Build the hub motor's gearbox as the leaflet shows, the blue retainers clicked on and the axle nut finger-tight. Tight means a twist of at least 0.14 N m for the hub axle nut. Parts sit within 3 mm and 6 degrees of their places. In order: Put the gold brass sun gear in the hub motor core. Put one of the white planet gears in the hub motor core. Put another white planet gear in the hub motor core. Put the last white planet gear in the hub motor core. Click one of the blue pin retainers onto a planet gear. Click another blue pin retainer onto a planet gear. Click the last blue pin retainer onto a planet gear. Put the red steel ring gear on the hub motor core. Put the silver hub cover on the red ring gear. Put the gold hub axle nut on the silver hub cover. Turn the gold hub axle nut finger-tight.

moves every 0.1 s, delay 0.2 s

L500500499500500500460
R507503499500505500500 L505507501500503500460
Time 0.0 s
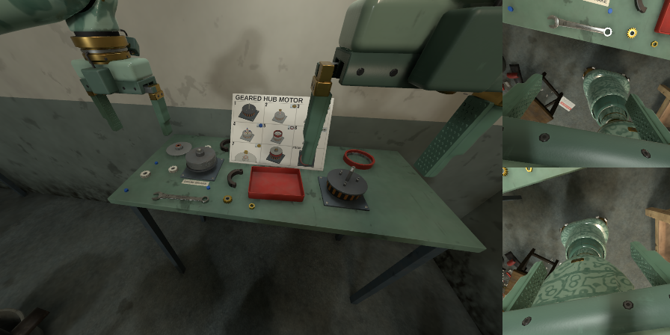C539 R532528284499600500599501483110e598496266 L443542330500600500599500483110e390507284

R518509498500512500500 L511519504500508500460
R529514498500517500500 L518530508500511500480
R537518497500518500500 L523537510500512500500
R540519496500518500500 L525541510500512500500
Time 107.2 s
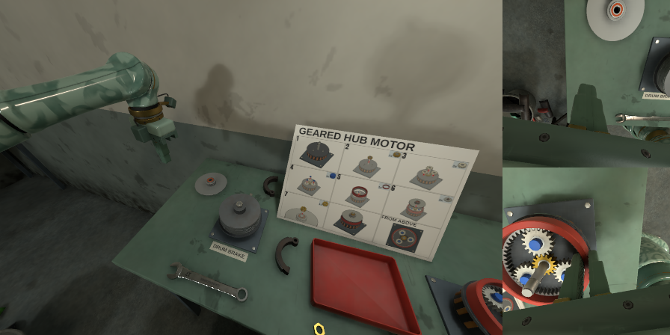C539 R619600248501600502480502402008e627553175 L439574346500600500587500451000e390531294

hold
R500500500500500500513
hold
hold
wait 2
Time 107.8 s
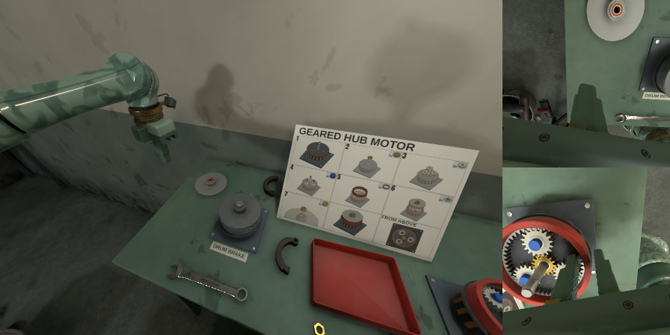C539 R619600248500600502480502402021e627553175 L439574346500600500587500451000e390531294

hold
R500489499 L507509506500500500540
R500479498500502500500 L514519514500500500540
R503474492500509500500 L520528520500499500540
R506475485499515500500 L523532522500499500521
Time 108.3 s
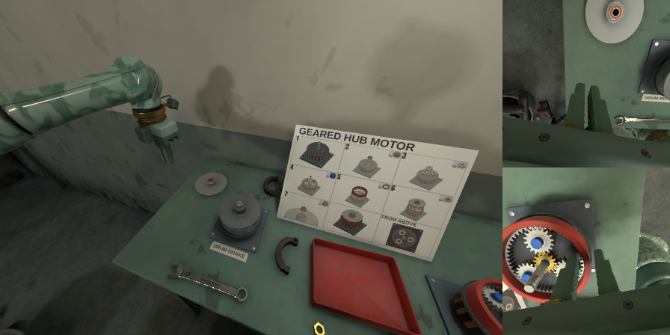C539 R620596248501600502478502402021e627552176 L442578349500600500587500451037e393533297

R509479478499518500500e490500483 L525533523
R510484475499519501500e487501481 L525533523
R509488477499517501500e488501484 L524534523501499500500
R507491482499514500500e490496486 L522532521
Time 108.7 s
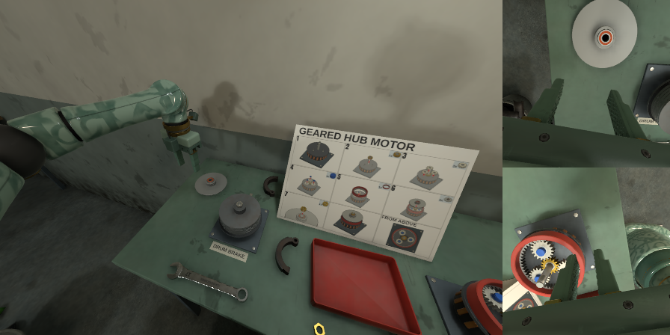C539 R623587239500600501456501410021e623551169 L453592358500600499587500452058e405540304

R504495490499509500500 L518527517
R501498496499503500500 L512522511
L506513506
R500500500 L501506501
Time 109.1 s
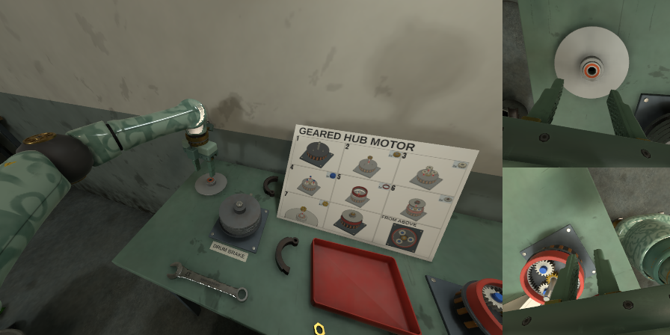C539 R625585234500600500444500417021e620550165 L460604365500600499588500452058e415546309

L499501500
hold
hold
hold
L503509500
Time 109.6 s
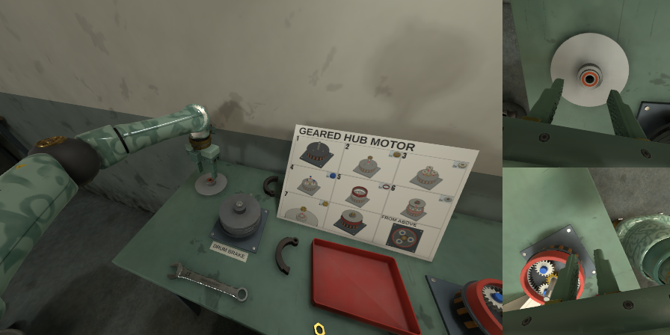C539 R625585235500600500444500417021e621550166 L460606366500600500588500452058e416547309

L505519501
L504524501
L501521500501500500500
L500514499
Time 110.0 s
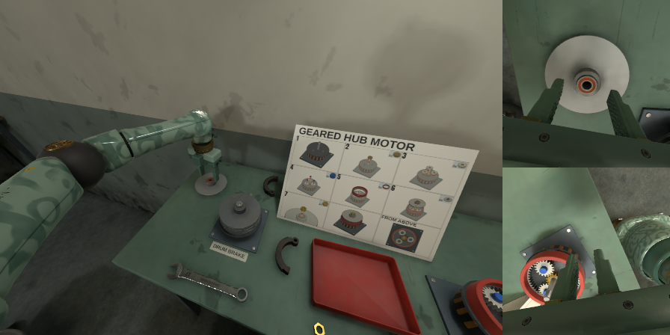C539 R625585235500600500444500417021e621550166 L462612366500600500588500453058e418551309

L500507500
L500503500
hold
hold
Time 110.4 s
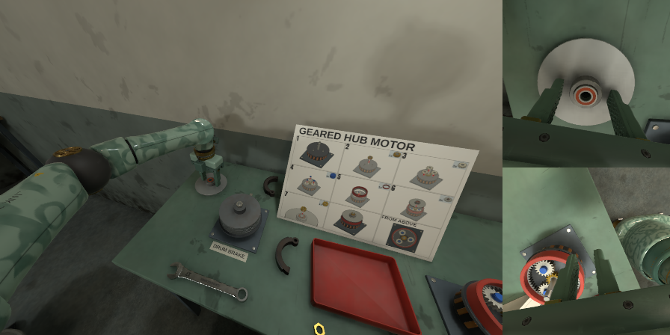C539 R625585235500600500444500417021e621550166 L462617366500600500588500452058e418553309

hold
L500500500500500500460
L500500500500500500460
L500499499500500500460
L500499499500500500490
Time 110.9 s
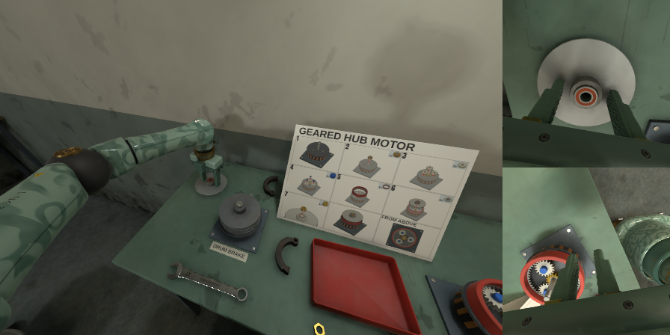C539 R625585235500600500444500417021e621550166 L462617367500600500588500452039e418553309

L500499500500500500490
L500499500500500500490
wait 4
L500490499
L501480498
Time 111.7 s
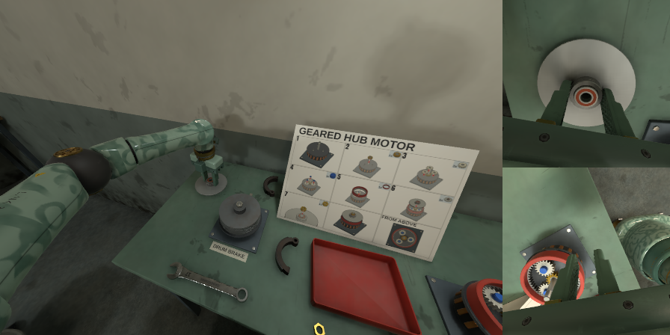C539 R625585235500600500444500417021e621550166 L462617366500600500588500452039e418553309

L505469491500502500500
L510462484500503500500
L513459478500503500500
L515460475499503500500
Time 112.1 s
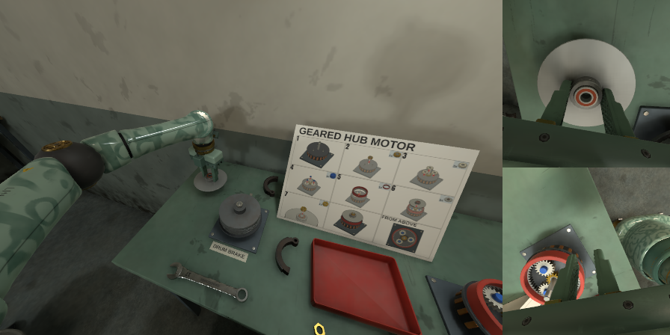C539 R625585235500600500444500417021e621550165 L464606363500600501587501450039e415547309

L516461473499503499500
L516461473499503499500
L515462474499504500500
L515464475499504500500
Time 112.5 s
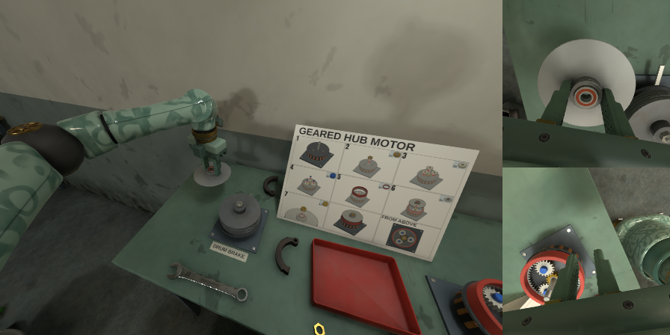C539 R625585235500600500444500417021e621550166 L470589352501600501585500447039e412538308

L512470480500503500500
L509478485500502500500
L505487491
hold
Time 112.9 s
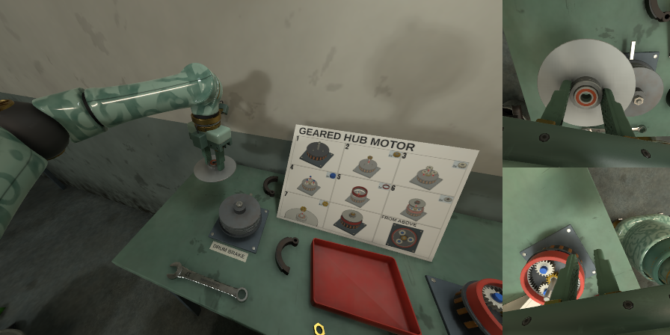C539 R625585235500600500444500417021e621550166 L475577344500600501582500443039e413530307

hold
hold
B499499497
B496495490
B491490480
